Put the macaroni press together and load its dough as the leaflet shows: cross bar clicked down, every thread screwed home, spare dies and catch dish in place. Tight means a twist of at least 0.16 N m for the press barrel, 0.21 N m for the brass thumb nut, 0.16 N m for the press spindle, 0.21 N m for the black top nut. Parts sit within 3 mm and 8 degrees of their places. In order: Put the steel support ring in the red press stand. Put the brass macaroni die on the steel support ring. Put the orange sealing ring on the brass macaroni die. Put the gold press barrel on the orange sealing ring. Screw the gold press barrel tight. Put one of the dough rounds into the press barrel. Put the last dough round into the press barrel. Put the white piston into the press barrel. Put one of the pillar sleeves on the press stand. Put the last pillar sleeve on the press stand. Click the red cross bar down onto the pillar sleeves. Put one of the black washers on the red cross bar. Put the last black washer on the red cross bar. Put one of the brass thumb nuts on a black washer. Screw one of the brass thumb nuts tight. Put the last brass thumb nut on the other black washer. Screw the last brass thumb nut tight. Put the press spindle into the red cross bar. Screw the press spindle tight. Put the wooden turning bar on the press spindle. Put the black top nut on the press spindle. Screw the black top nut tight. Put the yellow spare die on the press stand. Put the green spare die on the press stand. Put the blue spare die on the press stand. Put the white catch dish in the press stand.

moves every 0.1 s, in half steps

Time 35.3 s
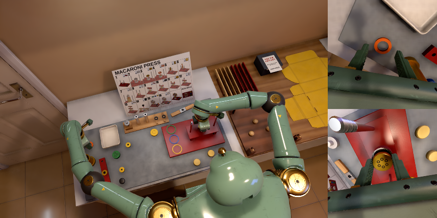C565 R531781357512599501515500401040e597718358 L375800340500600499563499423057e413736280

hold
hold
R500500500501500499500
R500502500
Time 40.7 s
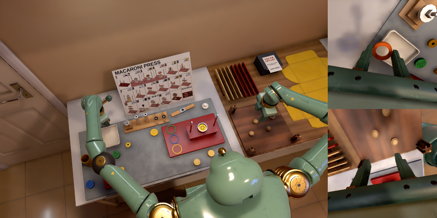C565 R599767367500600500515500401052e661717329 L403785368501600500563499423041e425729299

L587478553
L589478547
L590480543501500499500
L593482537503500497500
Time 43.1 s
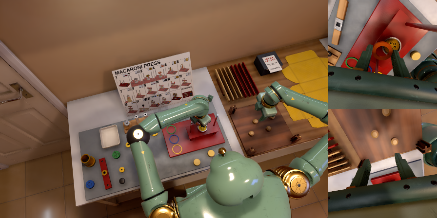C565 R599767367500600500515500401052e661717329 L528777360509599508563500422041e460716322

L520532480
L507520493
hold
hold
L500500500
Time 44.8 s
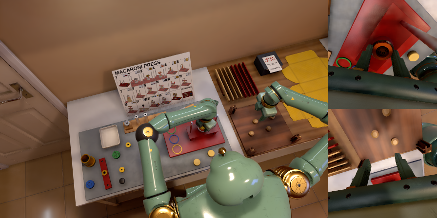C565 R599767367500600500515500401052e661717329 L530784357500600500563500422041e468718324

hold
L501500499500500500511
hold
hold
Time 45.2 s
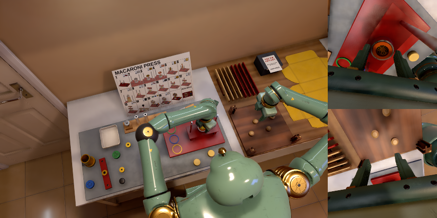C565 R599767367500600500515500401052e661717329 L530784357500600500563500422052e468718324

hold
hold
hold
L494476498
L486452495500498500510
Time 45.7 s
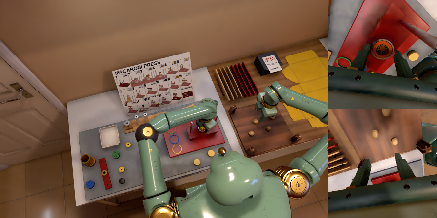C565 R599767367500600500515500401052e661717329 L530782357500600500563500422052e467717324

L460444488500496500500
L432446480497496500500
L414456477497496500500
L406470473500494500500
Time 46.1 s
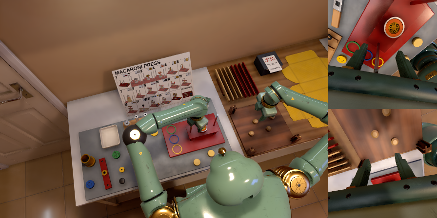C565 R599767367500600500515500401052e661717329 L517771354500600500565500424062e455709318

L402480472500494500500
L402484472499494501500
L402488472499494501500
L402490472499494501500
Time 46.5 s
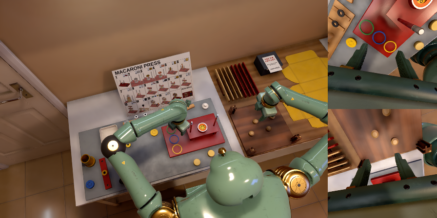C565 R599767367500600500515500401052e661717329 L495767348500600501569500427062e436707307

L400494471497494500500
L399496472497492500500
L401498473499492501500
L401498473499494501500
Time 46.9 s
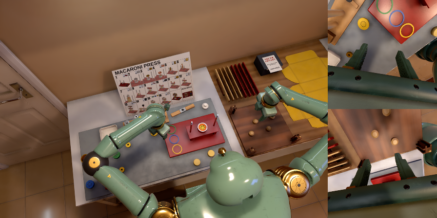C565 R599767367500600500515500401052e661717329 L473766342501600500573500431062e422709292

L400500471499494501500
L400502471499492501500
L401502473499492501500
L401504473499492501500
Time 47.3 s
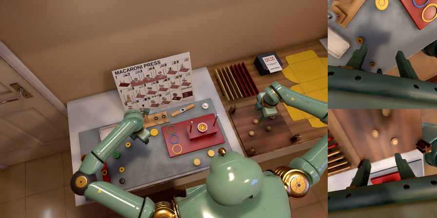C565 R599767367500600500515500401052e661717329 L452766336501600500576499435062e413713276

L400506471499492501500
L400506471499492501500
L399506472499494501500
L401508473499494501500
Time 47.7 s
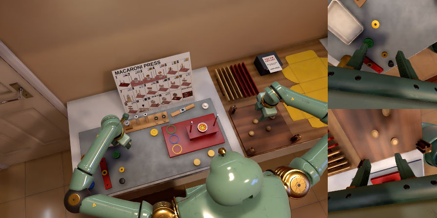C565 R599767367500600500515500401052e661717329 L430768330500600499580499439062e408718262

L402510472500492503500
L402510472500494503500
L402512472500494500500
L403516473500494500500
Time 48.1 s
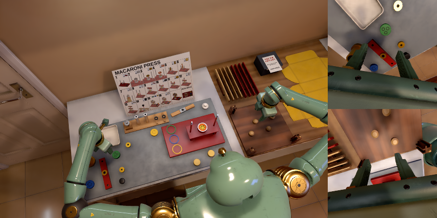C565 R599767367500600500515500401052e661717329 L408770324501600499583499443062e406722253

L402520475500494503500
L403522473500494503500
L411528474500494503500
L422532479
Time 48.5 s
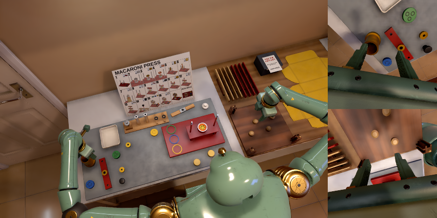C565 R599767367500600500515500401052e661717329 L387775318500600499585499447062e406724250

L447536485499498501500
L473534492
L490520496501498501500
hold
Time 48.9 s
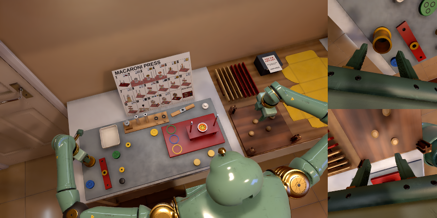C565 R599767367500600500515500401052e661717329 L380782316500600499586499448062e406726250

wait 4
L500500500
hold
hold
L503500500
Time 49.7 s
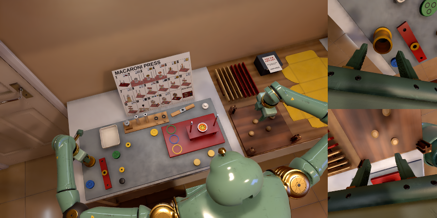C565 R599767367500600500515500401052e661717329 L380782316500600499586499449062e406726250

hold
hold
L500516500
L500532500
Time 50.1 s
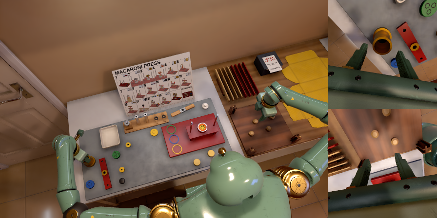C565 R599767367500600500515500401052e661717329 L380784316500600499586499449062e406726250

L500540500
L500540500e500502503
L501534499
L501522499
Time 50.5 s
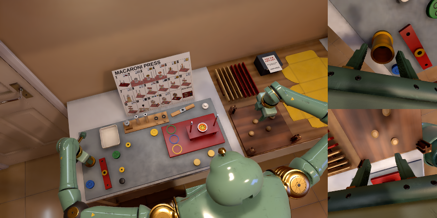C565 R599767367500600500515500401052e661717329 L380792317500600499586499449062e406727251

L501512499
hold
hold
L500498500501500501472
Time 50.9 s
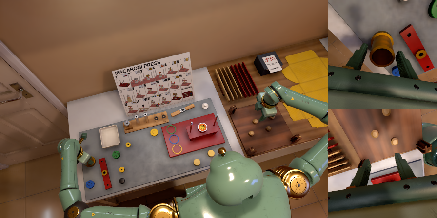C565 R599767367500600500515500401052e661717329 L380794316500600499586499449062e406728251

hold
L500498500500500500500
hold
hold
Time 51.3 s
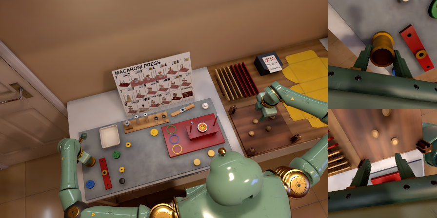C565 R599767367500600500515500401052e661717329 L380794317500600499586500449045e406728251

hold
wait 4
L500472500
L500444503
L505418510
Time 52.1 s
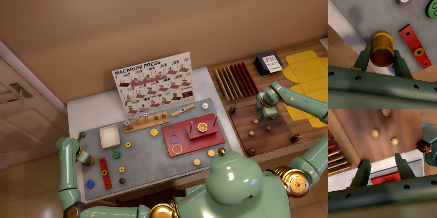C565 R599767367500600500515500401052e661717329 L380790317500600499586500449045e406727251

L509402516
L516398527
L522402538
L528408546
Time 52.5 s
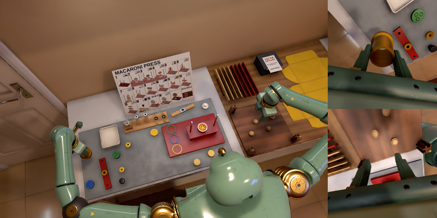C565 R599767367500600500515500401052e661717329 L383768323500600499586500449045e407721256

Re501500501 L533412553e513456554
L539418559e516454560
L545424561e524456561
L549430562e528454562
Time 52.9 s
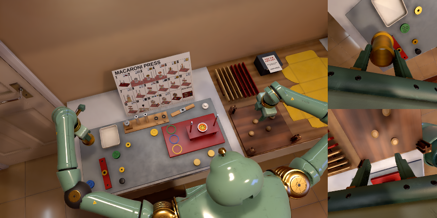C565 R599767367500600500515500401052e661717329 L391751336500600499586500448045e410712269

L553434563
L559438563
L565442563
L567448560
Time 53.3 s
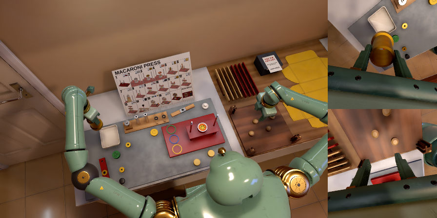C565 R599767367500600500515500401052e661718329 L404738350500600499586499448045e419703283

L572452558
L577456555
L580458552
L584462547
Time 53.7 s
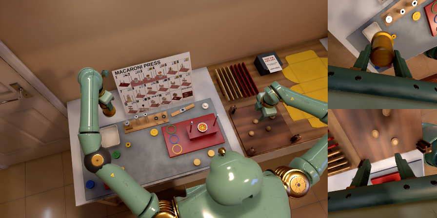C565 R599767367500600500515500401052e661718329 L421728363500600499586499448045e431696296

L588466546
L590470540
L594474533
L597478527e549496530
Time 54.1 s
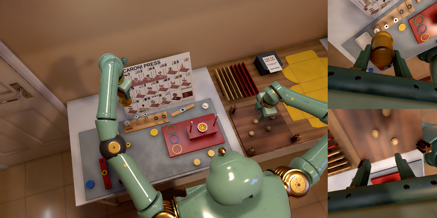C565 R599767367500600500515500401052e661718329 L441722372500600499586500448045e444692305

L599480524e547506534
L602486518e544508528
L604492509e538508523
L604498504e535508521
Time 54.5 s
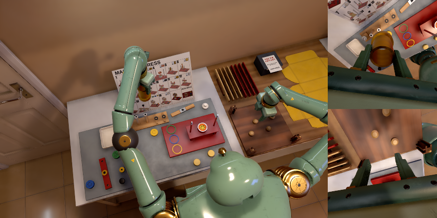C565 R599767367500600500515500401052e661718329 L463720377500600499586500448045e453693311

L602498497e532506518
L601504491e528502511
L600510487
L599518481
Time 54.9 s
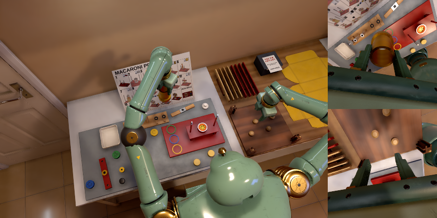C565 R599767367500600500515500401052e661717329 L486721375500600500586500448045e460694314

L596522476
L593530473
L589536469
L584544465
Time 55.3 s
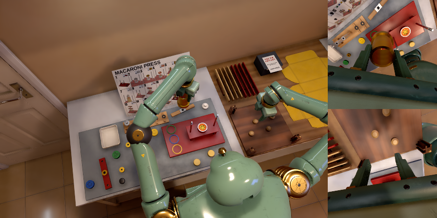C565 R599767367500600500515500401052e661717329 L507728370500600500586500448045e465695317

L577552464
L570562463
L563572465
L551580470e507550519
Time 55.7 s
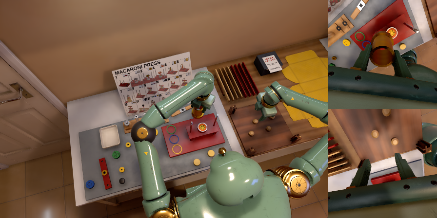C565 R599767367500600500515500401052e661717329 L523742362500600500586500448045e467701320

L539586474
L526588480
L515584486
L508566491
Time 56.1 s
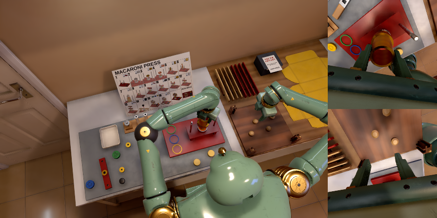C565 R599767367500600500515500401052e661718329 L530762358500600500586500449045e468713323

L503546497
L500522497
hold
L499496499
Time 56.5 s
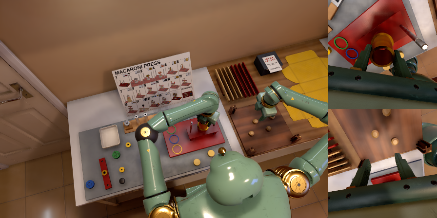C565 R599767367500600500515500401052e661718329 L531769358500600500586500448045e468718324

hold
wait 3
L500498497
hold
hold
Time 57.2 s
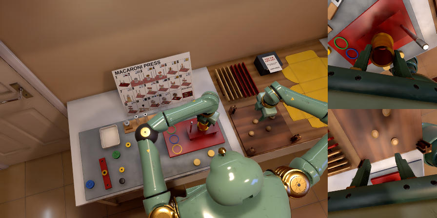C565 R599767367500600500515500401052e661718329 L531769358500600500586500448045e467718324

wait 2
L499500499
L499504499
L500506500
L501506499
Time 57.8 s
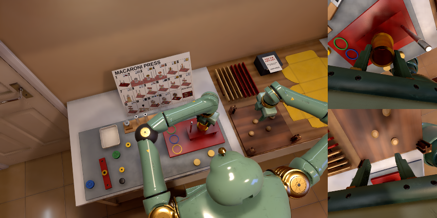C565 R599767367500600500515500401052e661718329 L530771358500600500586500448045e467719324

L500506497
L500510497
L501496499
hold
